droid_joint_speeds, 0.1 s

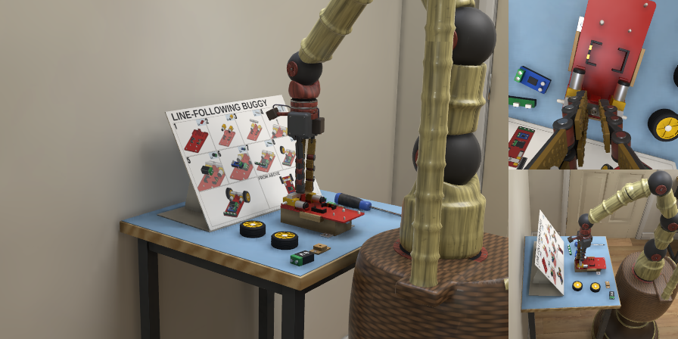R joints 11 -5 26 118 0 42 152, 428 -77 94, 0 0 -100, -29 96 0, 15. Torso joints 126. Camera -536 1262 534, 62 -75 -24, -77 -64 1

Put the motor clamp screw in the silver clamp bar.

[0.02, 0.01, 0.00, -0.03, -0.02, 0.01, -2.20, 0.89, 0.000]
